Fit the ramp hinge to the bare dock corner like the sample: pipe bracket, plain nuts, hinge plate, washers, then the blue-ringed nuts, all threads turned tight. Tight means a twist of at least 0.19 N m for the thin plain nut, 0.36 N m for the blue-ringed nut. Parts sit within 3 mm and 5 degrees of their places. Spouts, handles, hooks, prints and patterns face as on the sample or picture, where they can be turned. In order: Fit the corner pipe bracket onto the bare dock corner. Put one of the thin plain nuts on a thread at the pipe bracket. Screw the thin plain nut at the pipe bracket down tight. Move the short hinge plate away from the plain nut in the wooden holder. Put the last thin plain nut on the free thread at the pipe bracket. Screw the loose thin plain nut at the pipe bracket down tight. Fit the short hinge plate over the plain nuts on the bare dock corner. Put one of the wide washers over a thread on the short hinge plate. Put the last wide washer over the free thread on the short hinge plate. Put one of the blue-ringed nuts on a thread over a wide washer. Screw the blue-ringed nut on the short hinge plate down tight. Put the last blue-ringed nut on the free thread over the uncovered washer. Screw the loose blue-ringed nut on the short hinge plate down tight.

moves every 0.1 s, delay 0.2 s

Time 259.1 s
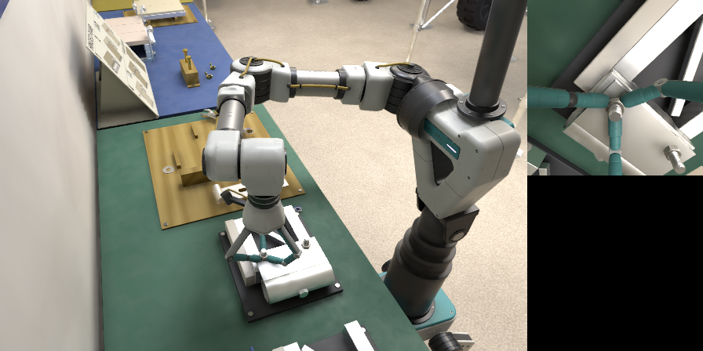C541 R501671371500600500594500535014t500487666i512507666m488507667e494606460

R501499499500575500500
R501498499500574500500
R501498499500570500500
R501498499500550500500
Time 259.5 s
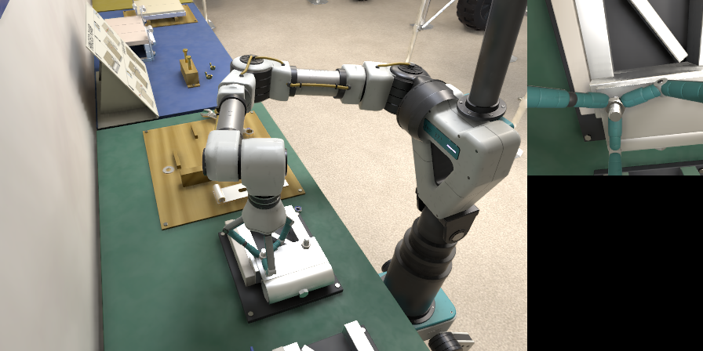C541 R501671372500600500586500448014t500487666i512507666m488507667e494605460

hold
Rt500505497i493496496m507496496
Rt500503498i494497497m505497497
hold
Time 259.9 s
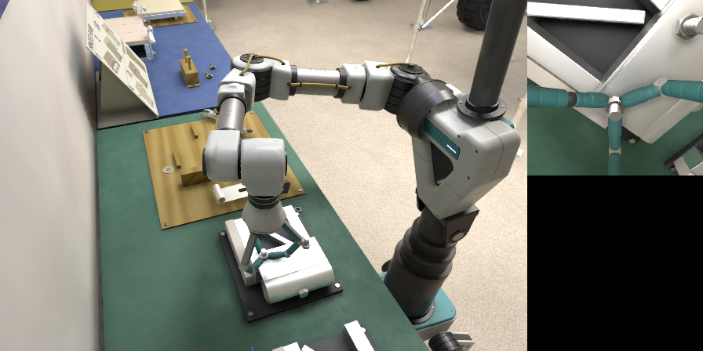C541 R501671371500600500546500411014t500486666i512507666m489506667e494605460

Rt500503499i496498498m504498498
R501499500500497500500t500501499i498499499m502499499
R501499500500492500500t500500499i500501500m500501500
R502499500500476500500t500499500i501500500m499501500
R502499500501460500500t500498500i501501500m499501500
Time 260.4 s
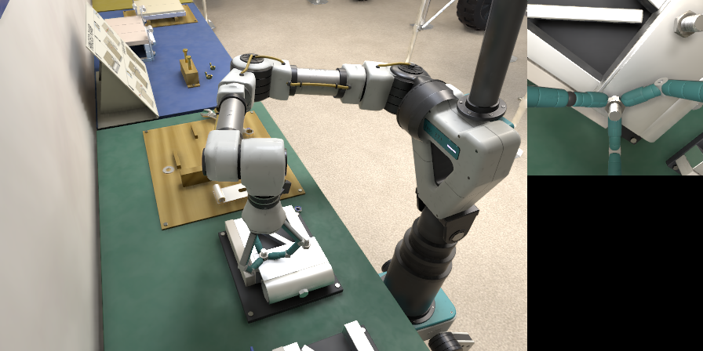C541 R501671371500600500549500413016t500485666i513507667m488507667e494605460

R502499499501443500500t500497500i502501500m498501500
R501499499500433500500i502501500
R501499499500428500500t500499500m498501499
R501499500500426500500e500502502
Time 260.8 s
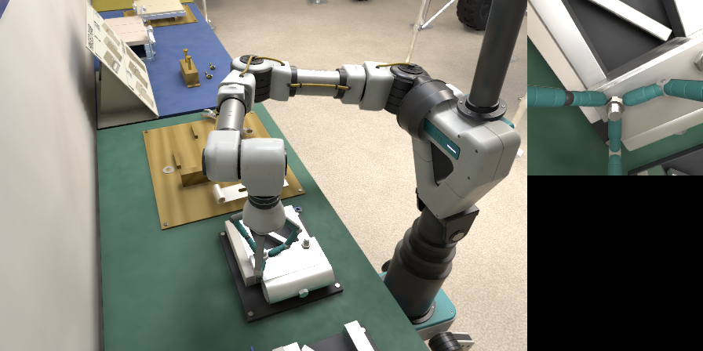C541 R501671371500600500589500455022t500482666i515508667m486508667e494606460

R502499500500426500500i501500500m499501500
R502499500500425500500t500500501i501501500
R501499500500425500500t500499501m499501501
R501499500500425500500
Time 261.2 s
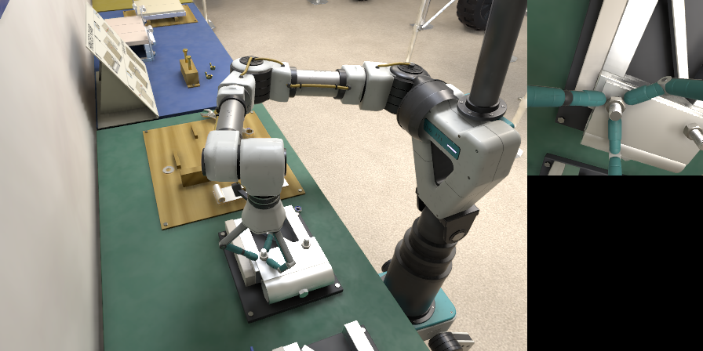C541 R501671372500600500591500541024t500482667i516509667m484509667e494606460

R501499499500426500500
R502499499500426501500
R501499499500426501500
R501499499500425500500
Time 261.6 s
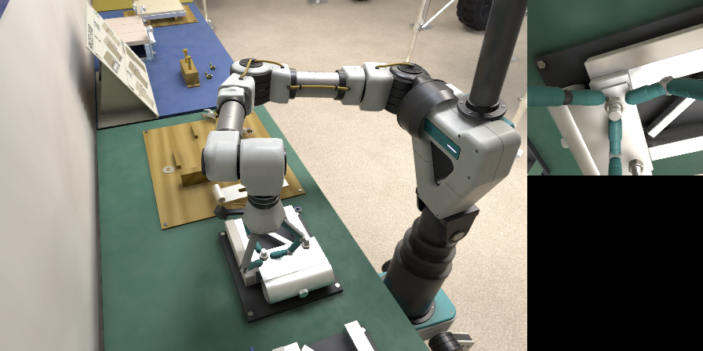C541 R501671372500600500525500597025t500481667i516509667m484510667e494608459

R501499499500425500500
R501499499500426500500
R501499500500426500500
R501499500500426500500
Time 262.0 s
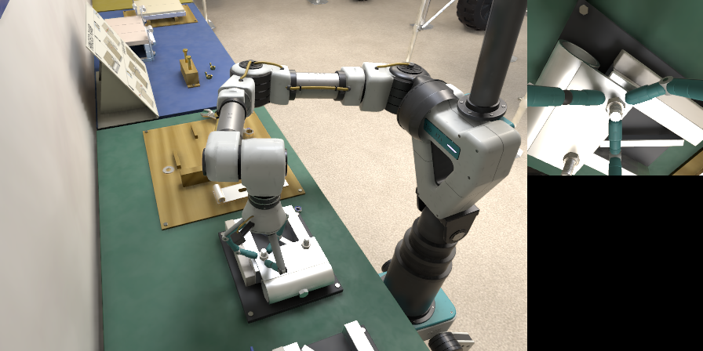C541 R501671371500600500439500580025t500481667i516509667m483510667e494609459

R501499500500425500500e500500501
R501499499500425500500
R502499499501425500500
R502499499501426500500
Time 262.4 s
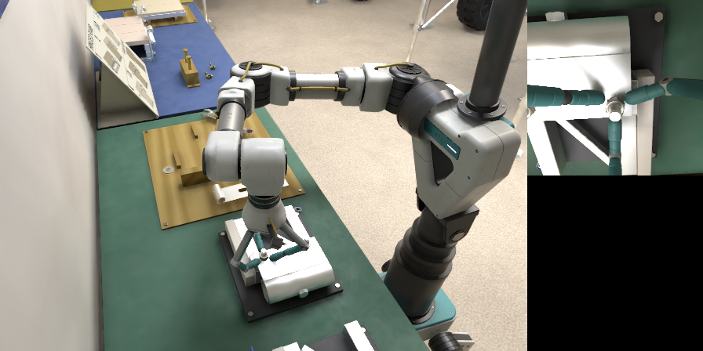C541 R501671372500600500400500502025t500481667i516509667m483510667e494609460

R501499500500426500500
R501499500500430500500
R501499500500450500500
hold
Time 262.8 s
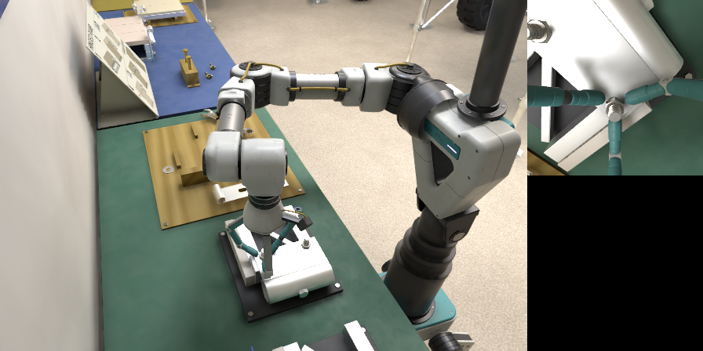C541 R501671372500600500435500424025t500481667i516509667m483510667e494610460

hold
hold
hold
R501499499500503500500t500502500i498499500m502499500
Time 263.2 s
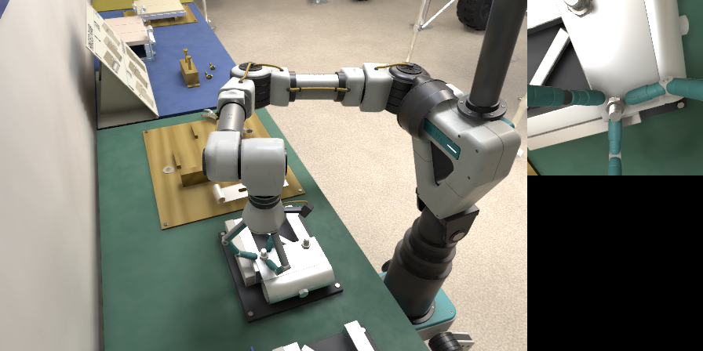C541 R501671372500600500453500412025t500481667i516509667m483510667e494610459

R501499499500508500500t500505500i496498500m504497500
R501499499500524500500
R501499500500541500500t500505500i496498500m504498500
R501499500500557500500t500499500i500500501m501500500
R501499499500567500500t500503498i497498498m504498498
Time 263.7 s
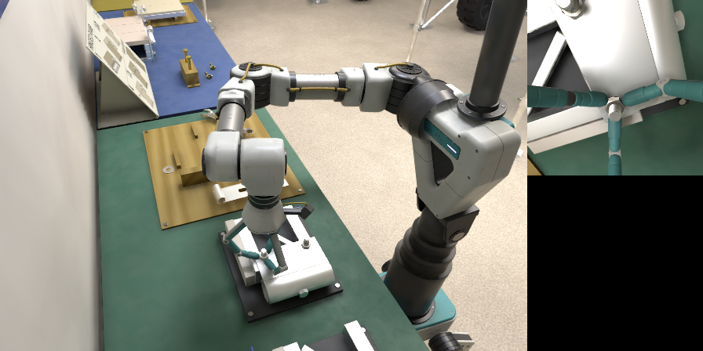C541 R501671372500600500439500420017t500485668i513508667m487507668e494610459

R501499499500572500500t500506496i493496495m507495495e500497501
R502499499500574500500t500509495i490495494m509494494
R502499500500574501500
R501498500500574500500t500507496
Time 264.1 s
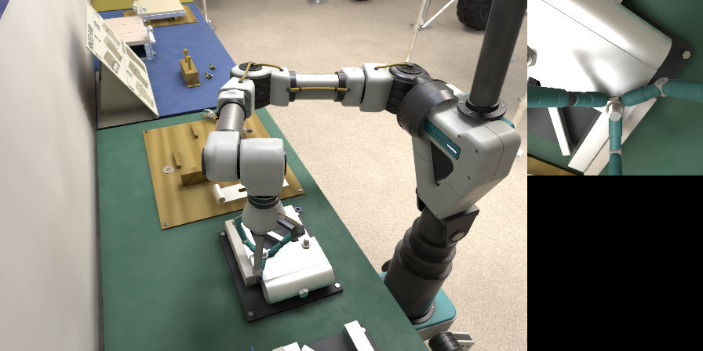C541 R501671372500600500401500487015t500486667i512507666m488507667e494609460

R501498500500575500500i492495496
R501498500500575500500
R501498500500575500500
R501498499500574500500
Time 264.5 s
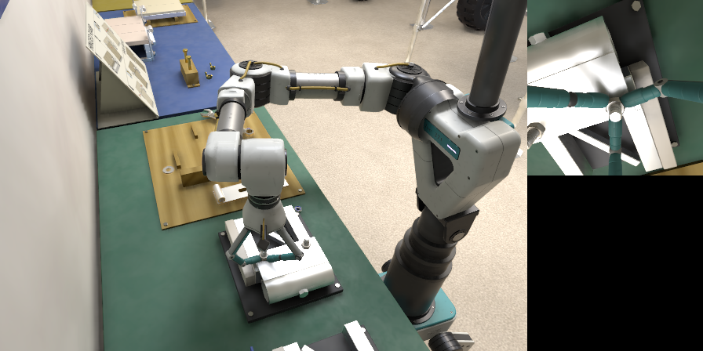C541 R501671372500600500428500570014t500487666i512507666m488507667e494609460

R501498499500574500500e500496501
R501498499500575501500
R501498500500575501500
R502498500500575500500
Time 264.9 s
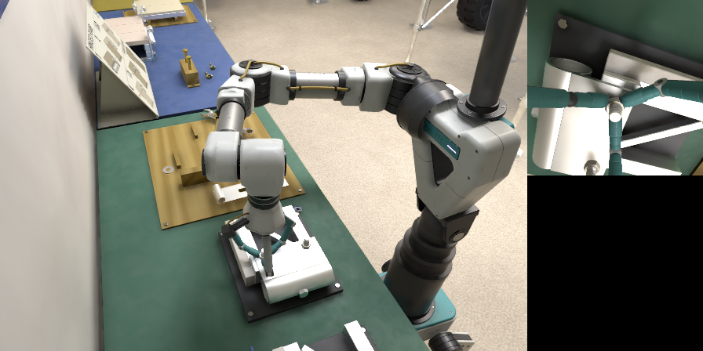C541 R501671372500600500509500600014t500487666i512507667m488507667e494608460

R502498500500574500500
R502498500500574500500
R502498499500574500500
R502498499500575500500
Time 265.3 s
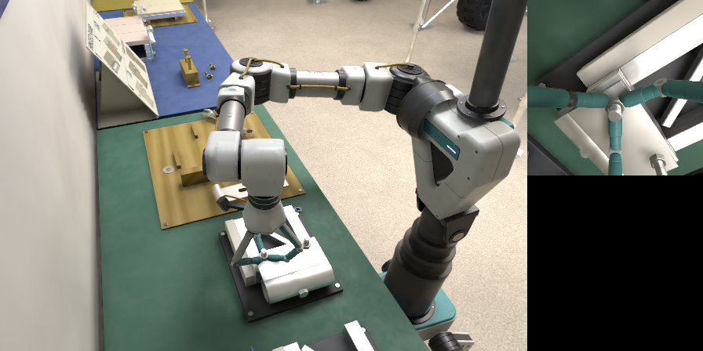C541 R501672372500600500584500555014t500487666i512507667m488507667e494607460

R501498499500575500500e501494501
R501498500500575500500
R501497500500574500500
R502498500500570500500
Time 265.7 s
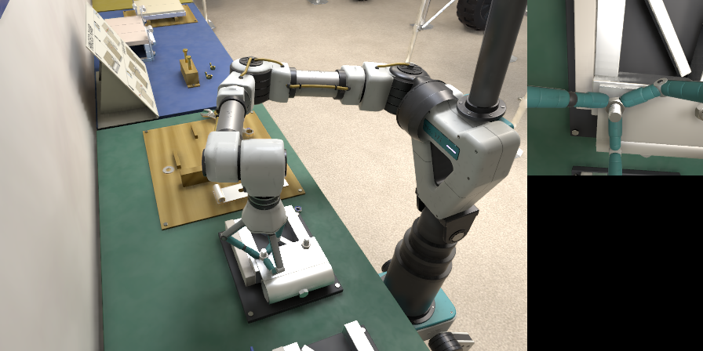C541 R501672372500600500595500469014t500487666i512507667m488507667e494605460

R501498499500550500500
hold
Rt500506497i491496495m507494496
Rt500504498i494497496m504495497
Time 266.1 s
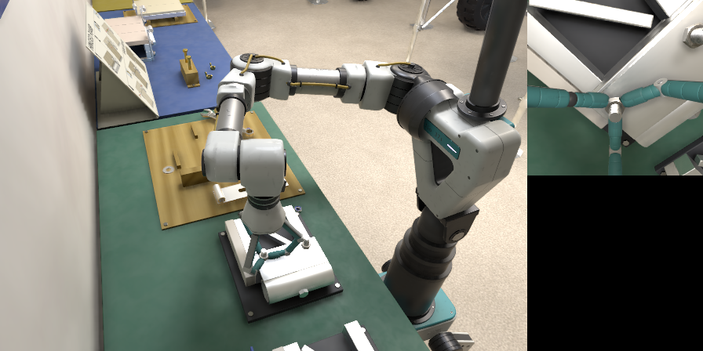C541 R501672372500600500549500413014t500487666i512507667m488507667e494604460

hold
Ri495497497m505496497
hold
R501497500
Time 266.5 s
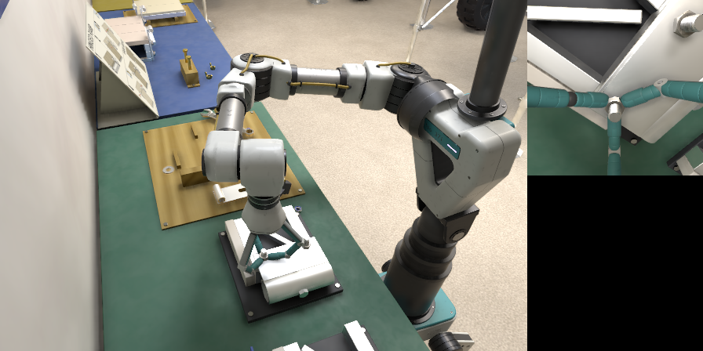C541 R501672372500600500546500411015t500486667i512507667m488506667e494604460

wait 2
R501497500500498501500t500502499i497498498m503498498
R501497500500492501500t500499500i500499500m501500500
R501497499500476500500i501500500m499500500
R501497499500459500500t500498500i501501500m499501500
R501499499501443500500t500498500i502501499m498501499
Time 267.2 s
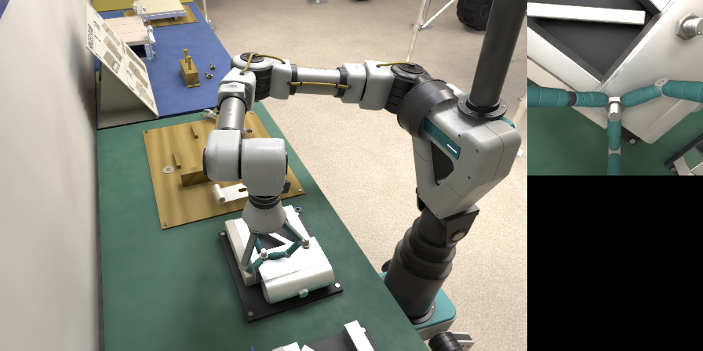C541 R501671372500600500555500417017t500485667i513508667m487507668e494604460

R501499500500433500500t500497499i502501499m498501499
R501499500500428500500t500498500i502501500
R501499500500426500500i502501500m499501500
R502500500500426500500m499501500
